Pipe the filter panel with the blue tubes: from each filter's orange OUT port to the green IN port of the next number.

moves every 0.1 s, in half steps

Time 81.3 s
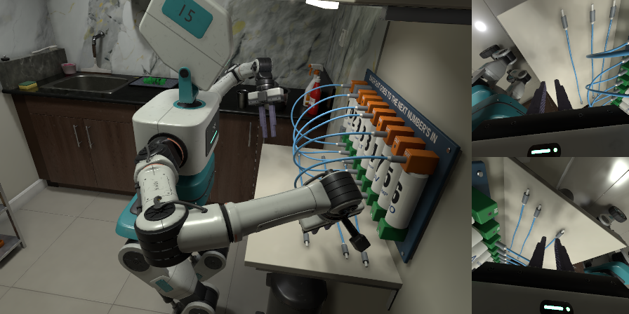C529 R555630393514581557406528484023e473587340 L536621508513589455590470467022e498587603

R476510497520520528500 L578544581485478526500e464540519
R477512501524522527500 L591540566482484529500
R482512505526524525500 L602536550481488531500
R489512509526524522500 L606536534481492531500
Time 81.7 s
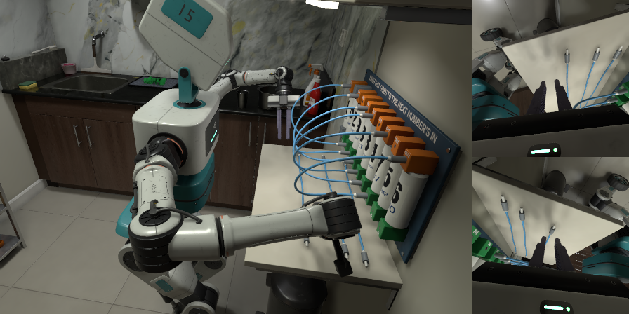C529 R551633393509572569401509504023e470590339 L554630524500583444598488482022e496593605

R501518517521518516500 L594538514485494524500
R508522521515512510500 L574534498487496515500
R507516514509506505500 L542520494
L515506495
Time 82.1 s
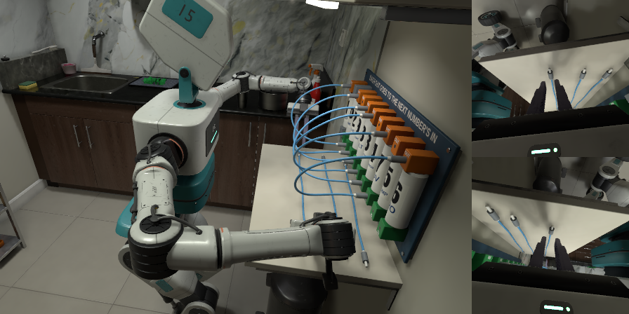C529 R552636397510564576401499514023e469593338 L570637526490576436599501485022e508593599

L503498497501498498500
hold
hold
hold
hold
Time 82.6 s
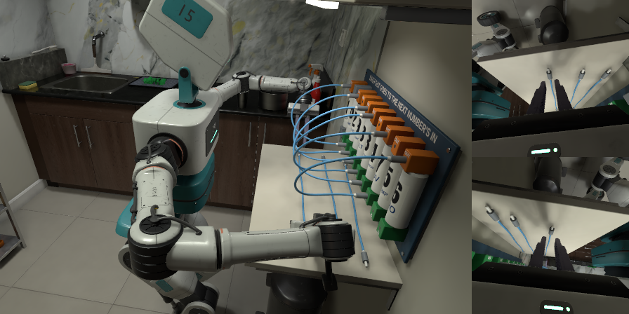C529 R551636396511564576401500514023e469593338 L570637525491577436599500486022e508593599

L501498498
hold
hold
hold
R501514511 L500514494
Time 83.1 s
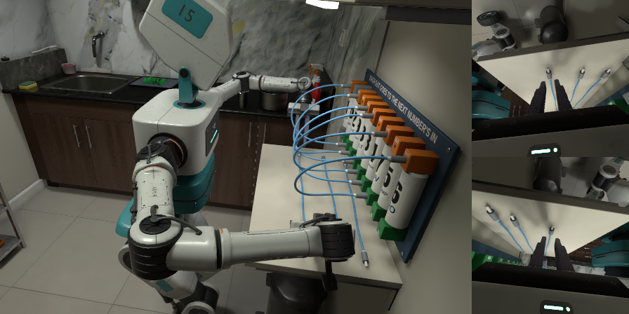C529 R551636396511564576401500514023e469593338 L570637525491577436599500486022e508593599

R501526520 L498526487
R503530521 L496530486
R503526518 L498526487
R501522514 L499522489
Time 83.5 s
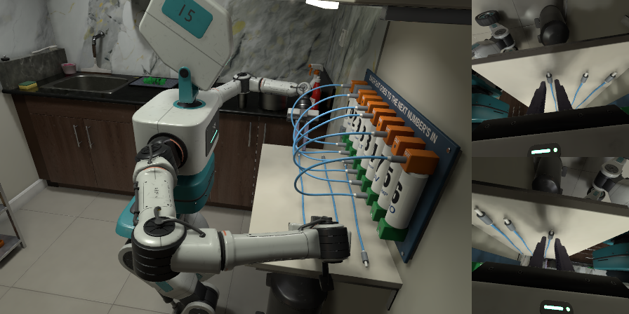C529 R552642401510564576401500514023e470594339 L570642522491577437599500486022e509594599

R502518513 L499518492
R501512508 L497512495
hold
L500500500
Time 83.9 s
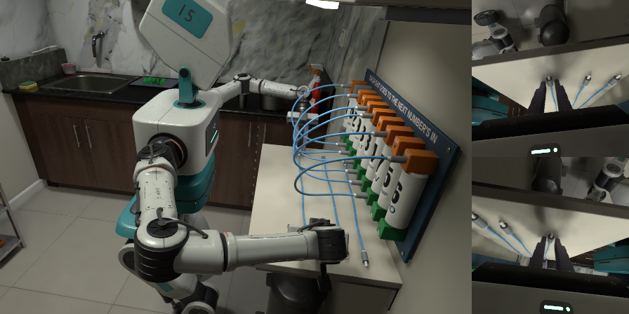C529 R552645402511564576401500514023e471595339 L569645521491577437599500486022e509595599

hold
R496500502500500500494 L497500500500500500494
R475500504 L475500504
R449498506 L450500509
R424498511 L423498512
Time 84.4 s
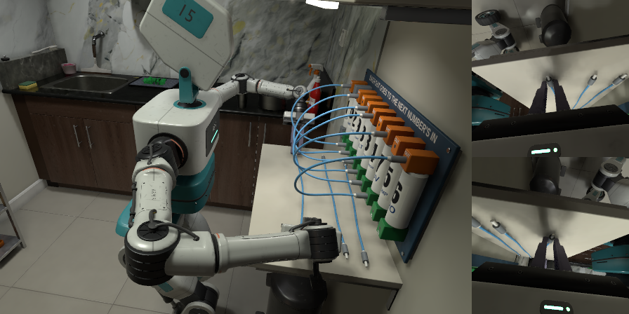C529 R546645403511564576401500514017e466596337 L564645522491577437599500486016e504596601

R410500514497500500500 L409498513503502500500
R420502512478500504500 L420502512520502499500
R441504507455498509500 L443504511538500496500
R460506503441498509500 L460506510551500494500e519476490
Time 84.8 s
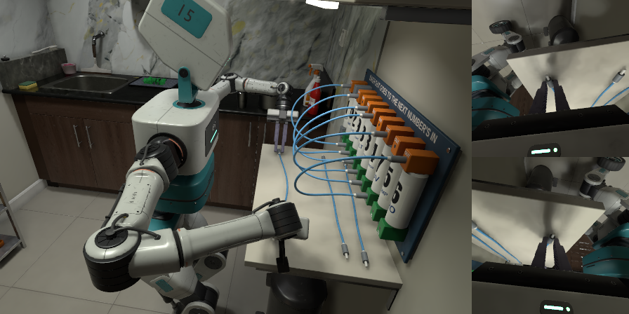C529 R530645406509576564401500514017e453597336 L547645524493585448599500486017e494596606

R467506501437498511500e550460507 L467506511555500492500e540464482
R472508499435500510500e573444514 L474506509555500492500e557462468
R477506499435500510500 L478506507556500494500e572456457
R484506500435500510500 L485504505556500494500
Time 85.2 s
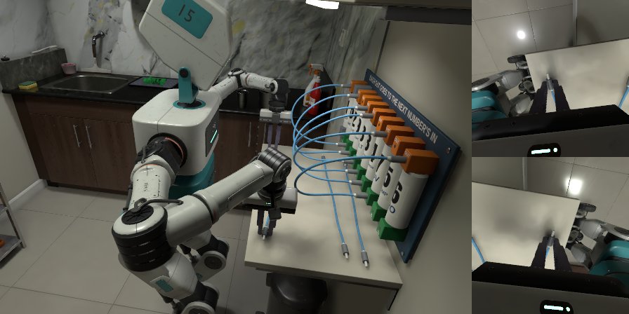C529 R524646406503598521401500514017e468586339 L541647526499599488599500486017e506588600

R490504499435500510500 L490500502555500492500
R494498498437500511500 L496498502555500492500
R497496497440502511500e612432596 L499496502553500494500e579448404
R500498497452500506500 L502498501542500494500e554452414
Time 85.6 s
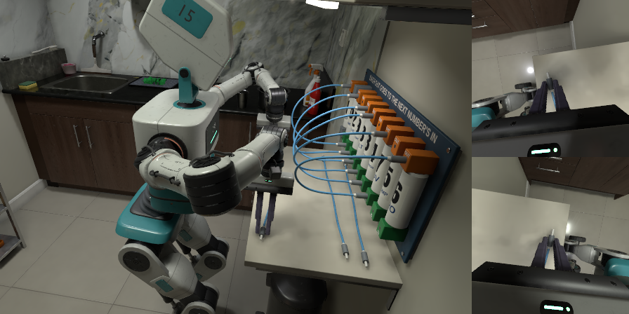C529 R522646405497598478401500514017e494571356 L540646527504597525599500486016e524577581

R498502499468500503500 L500502503528500495500e529458437
R498502499485500502500 L499502502513500498500
hold
hold
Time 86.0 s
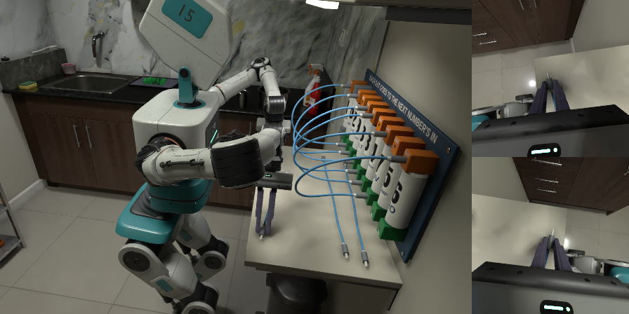C529 R522646405494591458401500515017e501567364 L540646527506591542599500486016e528571573

hold
hold
hold
R500502500500500500492 L500502500502500501492
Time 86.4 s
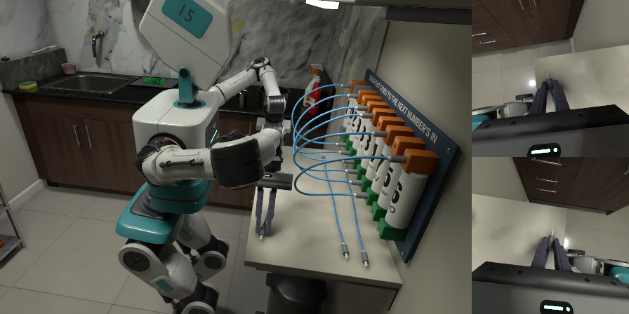C529 R522646405494591458401500514017e501567364 L540646527506591541599500486016e528571573

R500502500500500500492 L500502500502500501492
R500502500502500501492 L500502500500500500483
hold
R500504500500500500493
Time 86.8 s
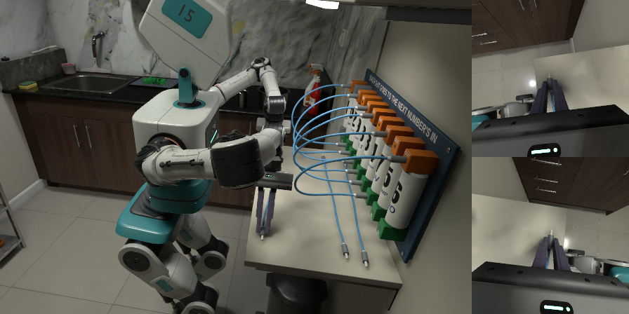C529 R522646405494591458401500515014e501567364 L540646527506591542599500486013e528571572

R499504502500500500493
R499496502500498500493 L500498500500502500500
R498466506501494496500 L501476498498506499500e484470497
R498428511501488490500 L504450495498510496500e474452499
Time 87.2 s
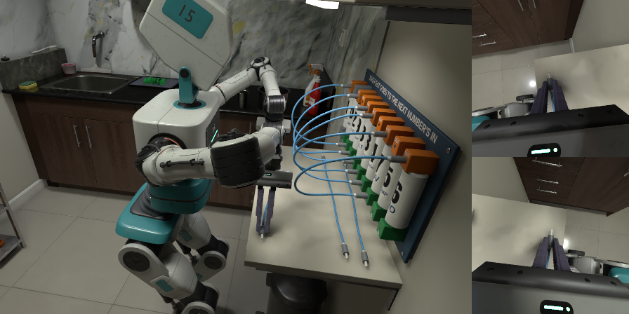C529 R522645405495590458401500513013e500565364 L540646527506591542599500485013e527569572

R498402520499474480500e449430506 L512448489498522490500e478464504
R503394530500460470500e437426505 L522464487496534489500e484484510
R511396536503452466500e434450493 L529480491496540489500
R515402537505450467500e439476478 L534488492495544488500
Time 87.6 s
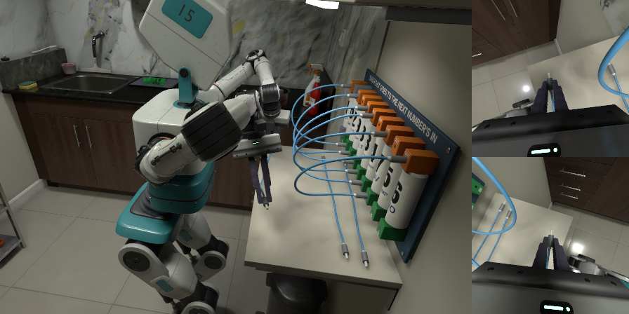C529 R523621411526589462404522486013e488552364 L545636525523590536592492462013e522564575

R527402539508448470500e446492474 L531488498495546490500
R535396544508448475500e457502473 L529482507495544493500
R543394548507454483500e477500487 L525470517497542495500
R548396548506460490500e496496502 L519464524500538497500
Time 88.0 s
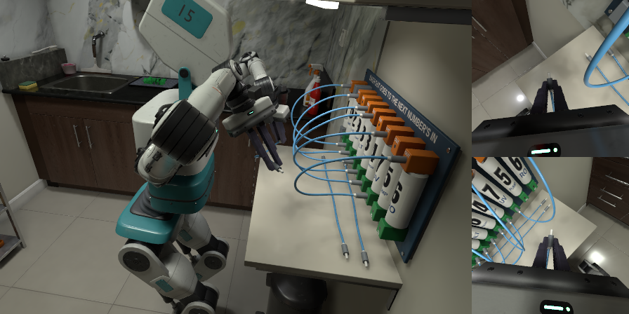C529 R530599420553583482421541454013e479552360 L551632526538590522574485434013e515568586

R554400553504464493500e513488519 L517460529498534499500
R559408560501468496500e526480534 L522460527495532496500
R563418571501470496500e537476546 L527466524491532492500
R563428582504470495500e540478551 L534474519485534490500
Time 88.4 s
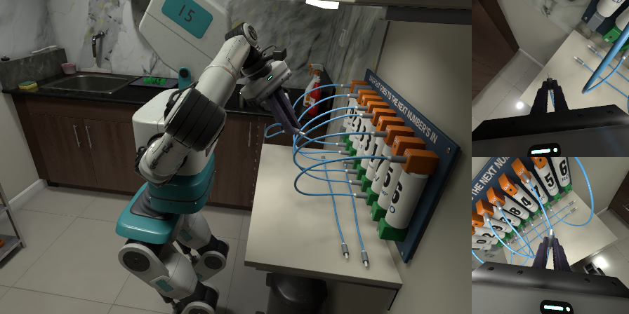C529 R542578434558582498436544437013e484547367 L555623532545589508555480419013e504576597

R563442592507470492500e542486553 L542484507477536487500
R564454599509470492500e544492552 L549494498469538486500
R568468605511468491500e554506550 L556500488462540485500
R569480606514466491500 L559504475458540487500
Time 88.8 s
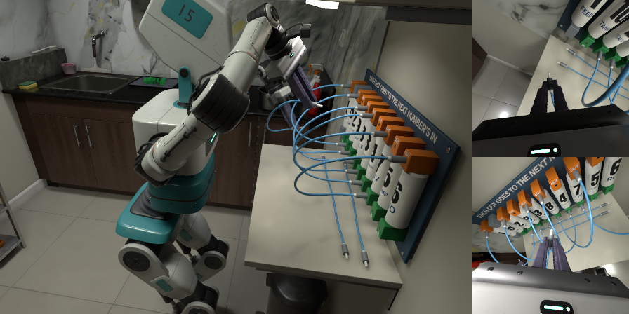C529 R556567455560579517454550427013e494546379 L566621532551582475527457414013e490591607

R572496600515466492500 L561502458455542490500
R575508590515464492500 L563498444454542492500
R587524574512462495500 L569494430456540496500
R596534555511462496500 L574490422463536500500
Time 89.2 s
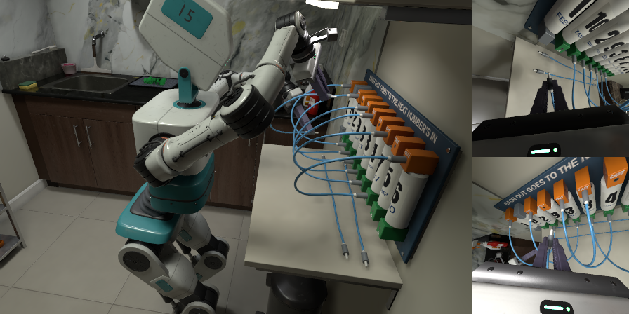C529 R573569475555574539477559422013e507553387 L580621521541564435500429430013e492594606

R590532528508472497500 L572492433476526500500
R573520508504486498500 L562494453487514499500
R540506500501494498500 L534494477493506499500
R513502501 L511498491
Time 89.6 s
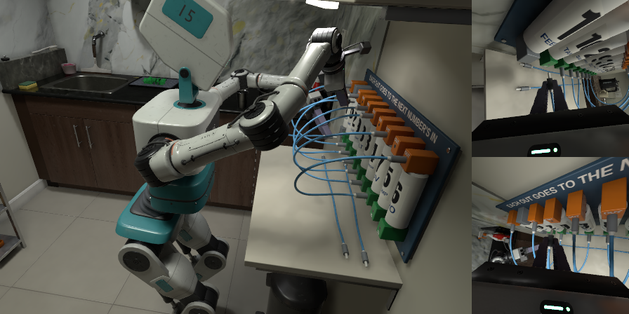C529 R588573479549572550488562422013e515561393 L593620511532556423492421439013e506590600

R500500500
L497500497
hold
hold
hold
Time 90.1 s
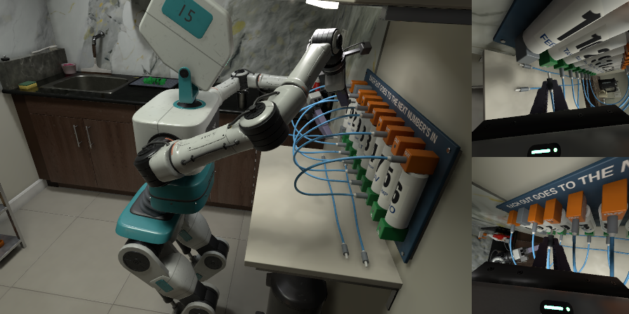C529 R588573479550571550489562422013e515561393 L593620511532555423491420440013e506591600

L499502502
hold
hold
hold
R516498500 L514498496
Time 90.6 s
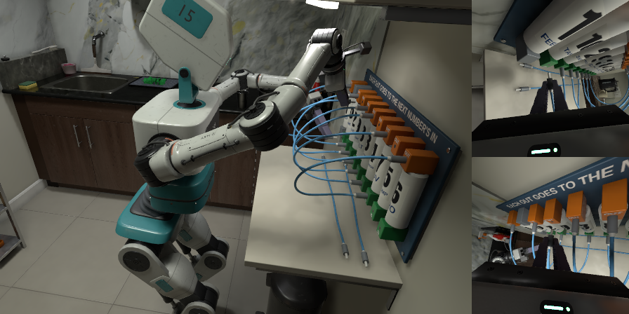C529 R588573479550571550489562422013e515561393 L593620511532555423491421440013e506591600

R530496500 L528496493
R531500498 L531498492
R525500498501502498500 L525498496
R522498496500502497500 L521498497
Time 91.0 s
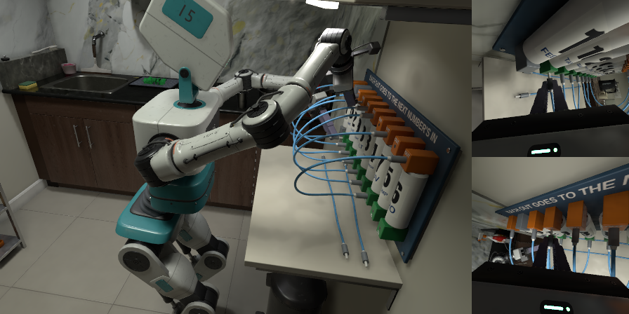C529 R594573479550571550489562422013e516562396 L598619509531555423491420440013e511590597

R525498496500502497500 L524500497500498497500
R534498495501504496500 L532500497500496497500
R542496492501504493500 L541498496500494497500e519492485
R549496490499504492500 L545498497498492496500e515488486
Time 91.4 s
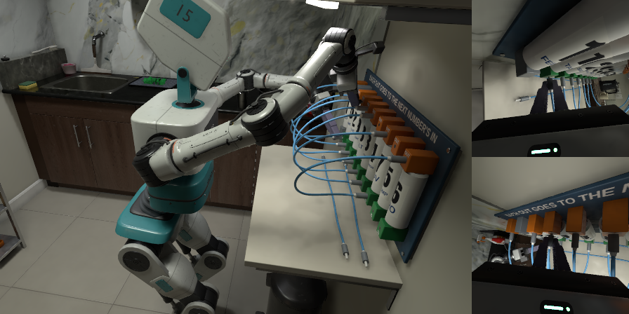C529 R596573478550572549488561422013e517562400 L601619509531556423491421439013e514589594

R559494488501506490500 L555498498497490492500e518494486
R552494490 L549498498
R549494490 L547498498
R535496493505506491500 L533498499497492495500
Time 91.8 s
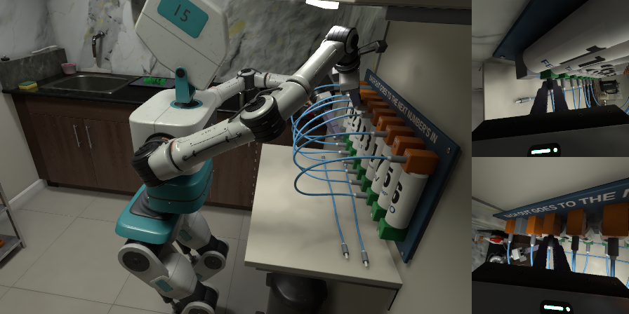C529 R597573478549573548488560421013e518562403 L602619509531556423492421439013e515588593

R518498497505504494500 L516500500498496496500
R506498500504502495500 L504500501
R496500499503500497500 L496500502498498499500
R494500500 L494500500
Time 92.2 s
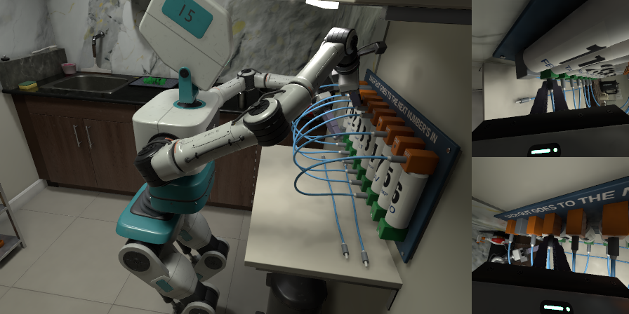C529 R597573478550571549489562422013e517562399 L602619509531555423491421440013e514589595

hold
hold
R494500500500500500510 L496500499500502500510
L494500500
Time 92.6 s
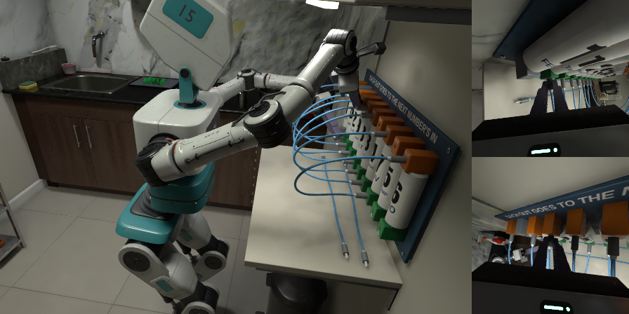C529 R597573478551571549489562422013e517562398 L602619509532555423491421440013e513589595

hold
hold
R493494496 L496498505
R472480481504504501500 L490490523502498501500
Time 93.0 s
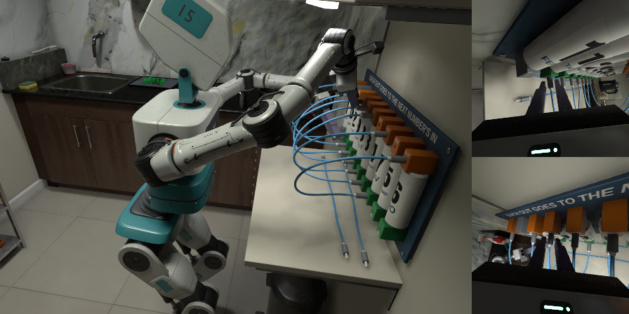C529 R595572478550571549489562422023e517562398 L601619510531555423491421440023e513589595

R444464464508508499500 L481478542505496504500
R416460447514516496500 L482476545509494508500
R401470437518522495500e436488388 L491486540514492515500
R396484433515526498500 L501496533515490519500
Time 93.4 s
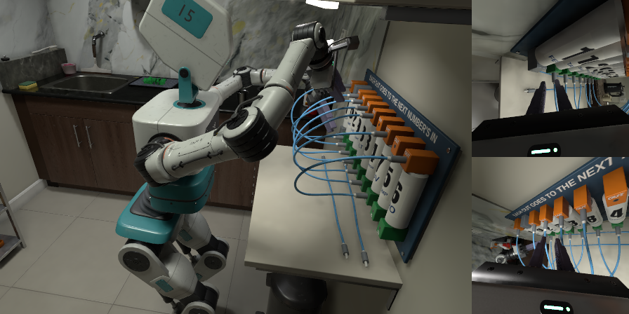C529 R577565465560563549481571432023e507560378 L598615519531563429501425434023e509587597

R392498432511526502500 L503504527516488522500
R391512433506526508500 L503510521516486524500
R391526430498524517500 L502514515515484529500
R393544430492522530500 L498518511513482530500
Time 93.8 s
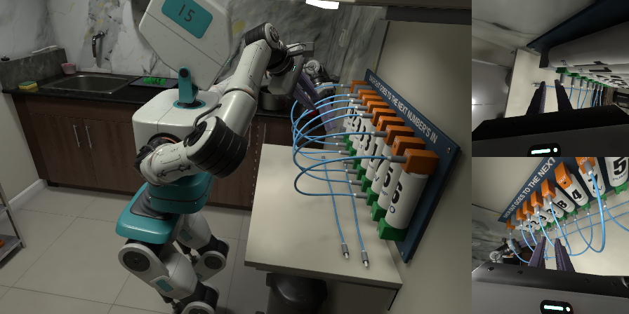C529 R553568450564567539464571439023e492559362 L598617524524576440523435427023e514582593

R398562429487520542500e459492477 L494520510511482533500e520474475
R403576425488520553500 L488518508508480534500
R411584422492522557500 L485516505505480534500
R425586418501524554500 L485518502502480534500
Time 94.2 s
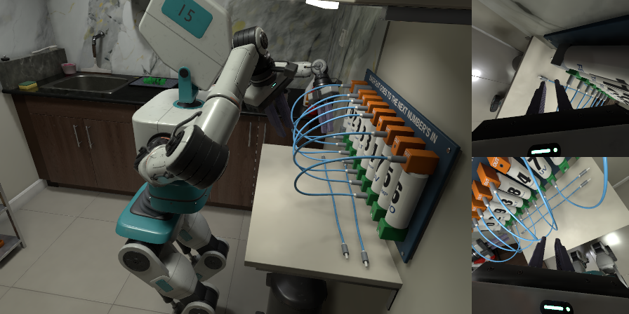C529 R536582436544586527436551443023e485561356 L596621525513583446545446429023e518578588

R438588416512524547500 L484518500498482533500
R449588413519526538500e436576436 L483514498496482531500
R460586412522528530500 L484514497495480530500
R479582412526530522500 L486514498492478530500
